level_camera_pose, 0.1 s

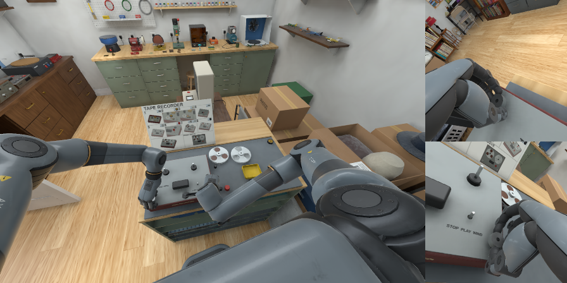R -16 682 287, 0 100 0, 15 0 99, 12, tips 18 26 108, 26 65 109, 6 44 75, -13 40 67. L -279 667 236, 0 100 0, 30 0 95, 22, tips 17 -28 124, 25 -68 124, 6 -65 125, -14 -65 121. Base. Head -19 49. Camera 754, 0 75 66, 100 0 0
R496670322500600500515500599012t500500500i500500500m500500500r500500500 L430667309500600500530500595022t500500500i500500500m500500500r500500500 B500500500 E500500

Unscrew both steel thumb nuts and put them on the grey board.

R496671322500600500514500599012t500498500i500499500 L430667309500600500529500596015t500497500i500504500m500506499r501506500
